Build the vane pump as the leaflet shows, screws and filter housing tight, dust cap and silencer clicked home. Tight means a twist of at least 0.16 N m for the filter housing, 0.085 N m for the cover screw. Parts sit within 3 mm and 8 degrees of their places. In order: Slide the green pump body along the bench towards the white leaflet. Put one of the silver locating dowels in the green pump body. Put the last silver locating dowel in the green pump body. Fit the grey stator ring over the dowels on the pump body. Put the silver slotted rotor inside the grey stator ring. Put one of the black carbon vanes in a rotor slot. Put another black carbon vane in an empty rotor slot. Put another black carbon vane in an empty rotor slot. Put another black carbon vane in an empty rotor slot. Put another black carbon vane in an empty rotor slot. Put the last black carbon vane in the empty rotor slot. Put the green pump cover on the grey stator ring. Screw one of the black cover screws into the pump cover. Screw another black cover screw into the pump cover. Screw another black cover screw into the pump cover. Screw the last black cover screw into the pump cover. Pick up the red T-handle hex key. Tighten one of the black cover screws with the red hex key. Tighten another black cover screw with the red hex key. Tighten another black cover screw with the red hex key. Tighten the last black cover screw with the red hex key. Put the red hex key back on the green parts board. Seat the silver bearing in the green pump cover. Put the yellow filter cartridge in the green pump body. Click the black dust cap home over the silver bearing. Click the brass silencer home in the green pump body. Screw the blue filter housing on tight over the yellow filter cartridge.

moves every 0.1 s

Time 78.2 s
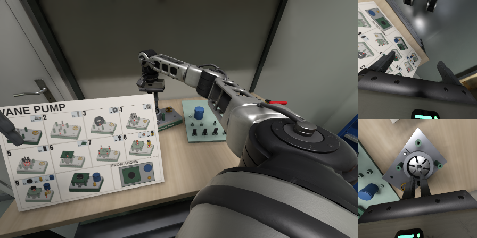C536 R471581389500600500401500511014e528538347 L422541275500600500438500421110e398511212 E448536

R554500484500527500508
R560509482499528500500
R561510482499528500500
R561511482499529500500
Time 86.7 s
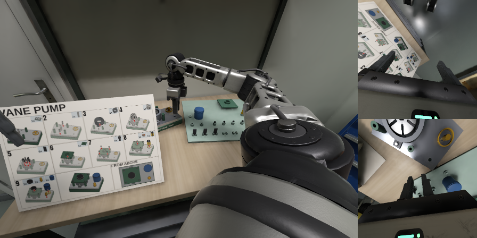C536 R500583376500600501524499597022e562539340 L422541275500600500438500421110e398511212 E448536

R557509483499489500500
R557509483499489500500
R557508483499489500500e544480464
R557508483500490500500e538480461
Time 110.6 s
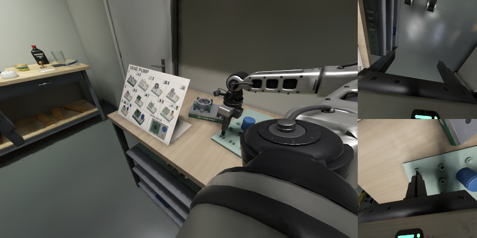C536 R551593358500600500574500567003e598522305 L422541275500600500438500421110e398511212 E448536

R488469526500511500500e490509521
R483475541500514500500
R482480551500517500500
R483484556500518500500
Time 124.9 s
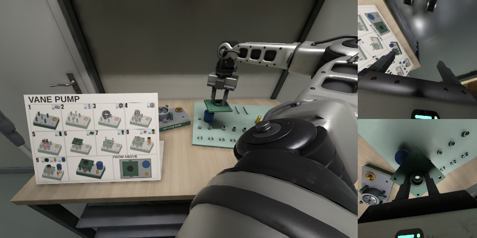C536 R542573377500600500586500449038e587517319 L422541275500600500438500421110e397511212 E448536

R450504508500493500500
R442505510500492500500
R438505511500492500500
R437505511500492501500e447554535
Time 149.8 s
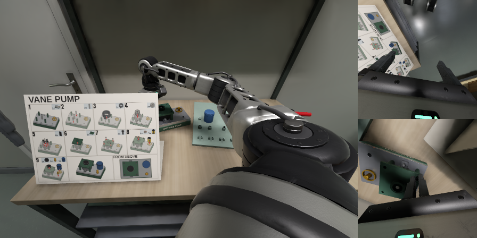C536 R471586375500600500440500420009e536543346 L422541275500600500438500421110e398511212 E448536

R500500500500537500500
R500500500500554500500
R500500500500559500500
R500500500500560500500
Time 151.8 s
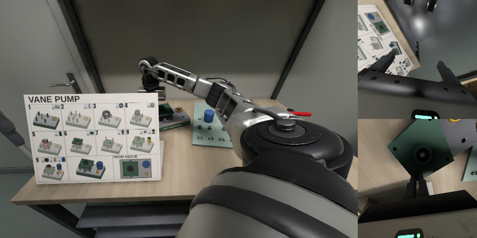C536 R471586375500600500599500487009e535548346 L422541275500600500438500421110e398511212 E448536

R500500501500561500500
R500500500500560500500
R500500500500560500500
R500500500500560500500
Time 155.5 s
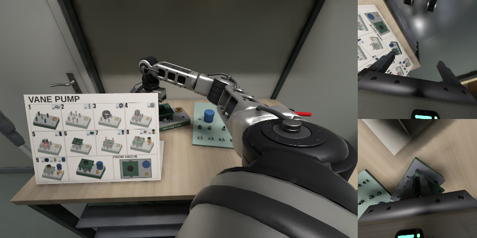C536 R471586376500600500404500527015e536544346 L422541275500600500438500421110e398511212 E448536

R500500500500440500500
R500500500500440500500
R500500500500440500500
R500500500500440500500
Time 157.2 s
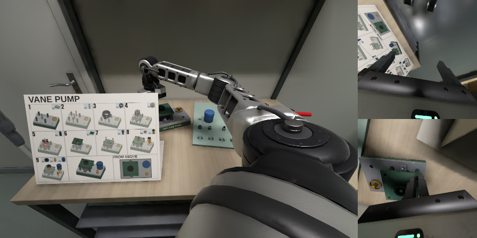C536 R471586375500600500416500445009e536544346 L422541275500600500438500421110e398511212 E448536

R500500500500559500500
R500500500500560500500
R500500500500560500500
R500500500500560500500
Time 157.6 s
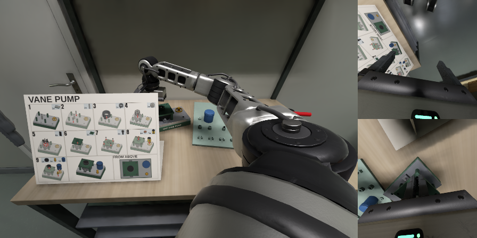C536 R471586376500600500404500529009e536544346 L422541275500600500438500421110e398511212 E448536

R500500500500561500500
R500500500500561500500
R500500500500560500500
R500500500500560500500
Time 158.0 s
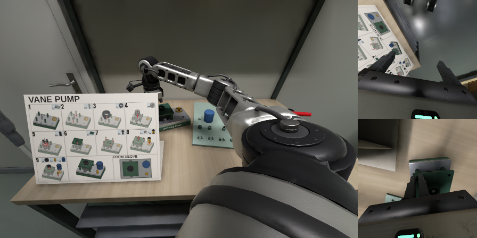C536 R472586376500600500462500592009e536546346 L422541275500600500438500421110e398511212 E448536

R500500500500560500500
R500500500499560500500
R500500500499560500500
R500500500500561500500
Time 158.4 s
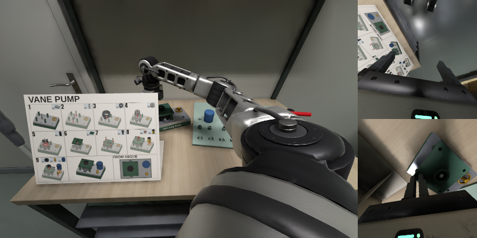C536 R471586375500600500547500588009e535547346 L422541275500600500438500421110e398511212 E448536

R500500501500561500500
R500500501500560500500
R500500501500560500500
R500500501500561500500
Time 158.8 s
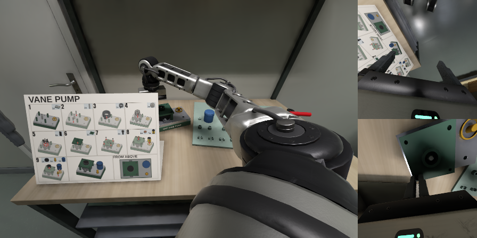C536 R471586375500600500598501520009e535548345 L422541275500600500438500421110e398511212 E448536

R500500501500561499500
R500500501500560499500
R500501501500560500500
R500501501500560500500e501500500
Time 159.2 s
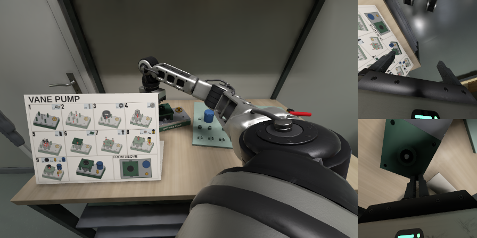C536 R471586376500600500577500437009e534550345 L422541275500600500438500421110e398511212 E448536

R500501501500560499500
R500501501500561499500
R501500501500561500500
R501500501500547500500
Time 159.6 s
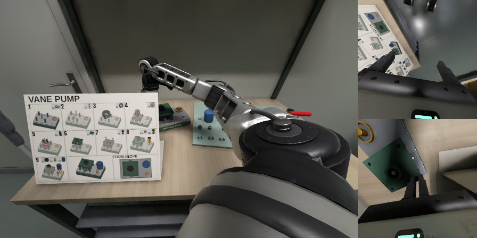C536 R471586375500600500502500400009e534550345 L422541275500600500438500421110e398511212 E448536

R501500500500524500500
hold
hold
hold
hold
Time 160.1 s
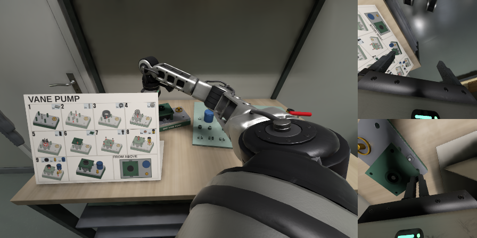C536 R471586375499600500490500400009e534550345 L422541275500600500438500421110e398511212 E448536

R500500500500500499515
R500500500500500499507
R500500500
hold
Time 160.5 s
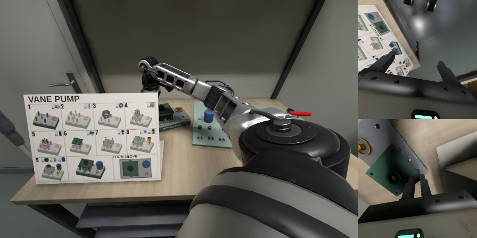C536 R472586376500600500490500401016e534550345 L422541275500600500438500421110e398511212 E448536

R500500500500486500500
R500500500500463500500
R500500500500446501500
R500500500500441501500
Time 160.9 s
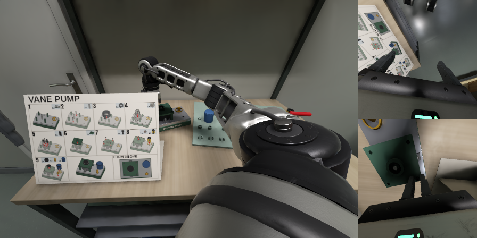C536 R472586376500600500545500411016e534550345 L422541275500600500438500421110e398511212 E448536

R500500500500440500500
R499500500500440500500
R500500500500440500500
R500500500500439500500
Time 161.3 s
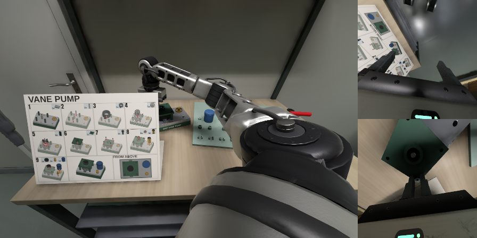C536 R472586376500600500597500478016e535548345 L422541275500600500438500421110e398511212 E448536

R500500500500439500500
R500500500500440501500
R500500500500440501500
R500500500500440500500
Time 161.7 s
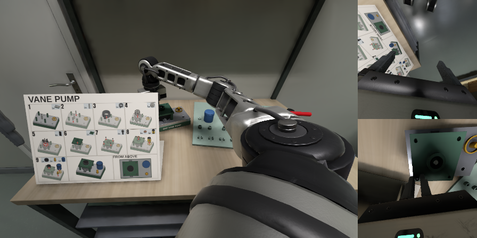C536 R471586375500600500579500561016e535547346 L422541275500600500438500421110e398511212 E448536

R500500500501440500500
R500500500500440500500
R500500500500439500500
R500500500500439500500
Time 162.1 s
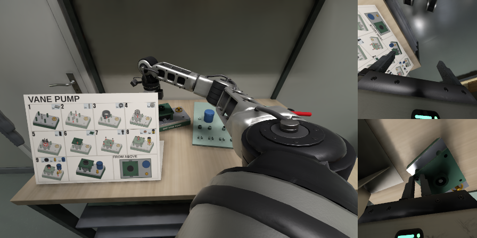C536 R471586375500600500503500600016e535546346 L422541275500600500438500421110e398511212 E448536

R500500500500440500500
R500500500500440500500
R500500500500440500500
R500500500500440500500
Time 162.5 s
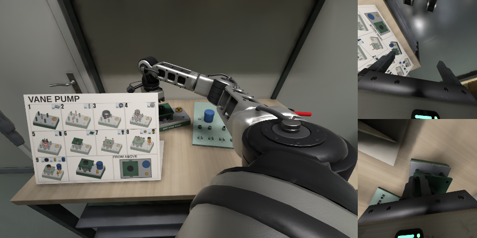C536 R472586375500600500425500566016e536545346 L422541275500600500438500421110e398511212 E448536

R500500500500440500500
R500500500500439500500
R500500500500439500500
R500500500500440500500
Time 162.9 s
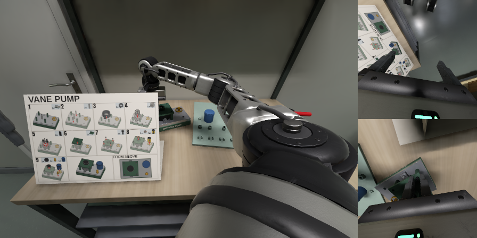C536 R471586375500600500401500483016e536544346 L422541275500600500438500421110e398511212 E448536

R500500500500440500500
R500500500500440500500
R500500501500453499500
R500500501500476499500
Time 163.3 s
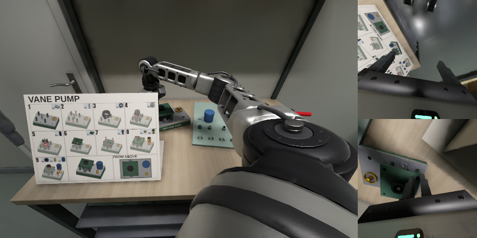C536 R471586376500600500438500421016e536543346 L422541275500600500438500421110e398511212 E448536

R500500500
hold
hold
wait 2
R500500500500500500485
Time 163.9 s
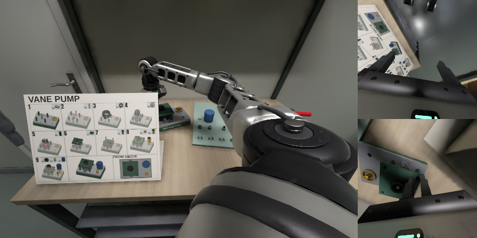C536 R471586376500600500440500420016e536543346 L422541275500600500438500421110e398511212 E448536

hold
hold
R501499500
R501499500500504500500
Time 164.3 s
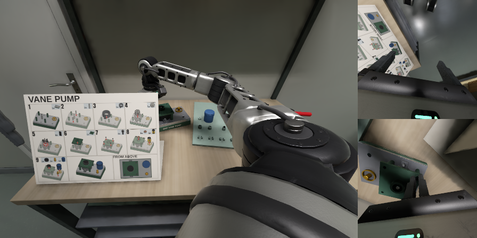C536 R471586375500600500440500420009e536543346 L422541275500600500438500421110e398511212 E448536

R501499500500525500500
R500499500500547500500
R500499500500558500500
R500499500500560500500
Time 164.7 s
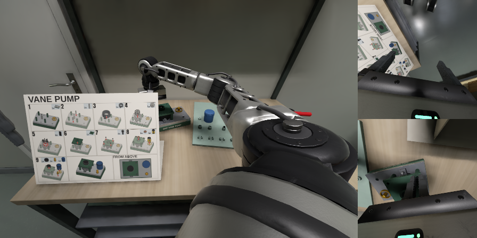C536 R471586375500600500403500475009e536544346 L422541275500600500438500421110e398511212 E448536

R500499500500560500500
R500499500500560500500
R500500500500560500500
R500500500500561500500
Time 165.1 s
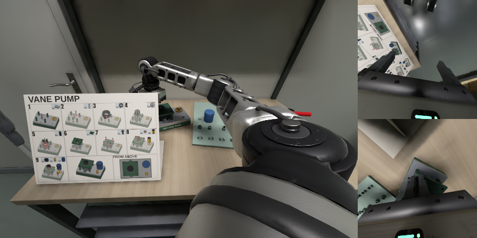C536 R471586376500600500419500559009e536545346 L422541275500600500438500421110e398511212 E448536

R500500500500561500500
R500500500500560500500
R500500500500560500500
R500500500500560500500
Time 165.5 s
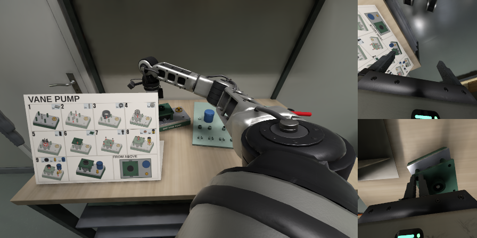C536 R472586375500600500494500600009e536546346 L422541275500600500438500421110e398511212 E448536

R500500500500560500500
R500500500500560500500
R500500500500561500500
R500500500500561500500
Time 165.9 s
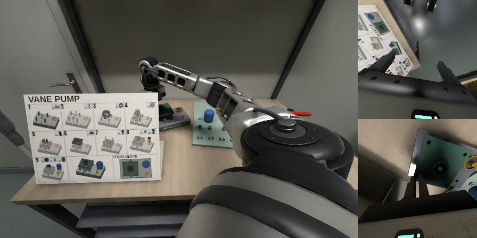C536 R471586375500600500573500568009e535547346 L422541275500600500438500421110e398511212 E448536

R500500500500560500500
R500500501500560500500
R500500501500560500500
R500500501500561500500e500499500
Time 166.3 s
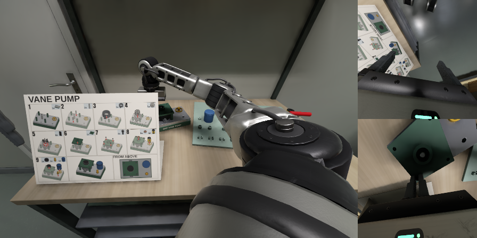C536 R471586375500600500599500487009e535549345 L422541275500600500438500421110e398511212 E448536

R500500501500561500500
R500500501500560500500
R501500501500560500500
R501500500500560500500
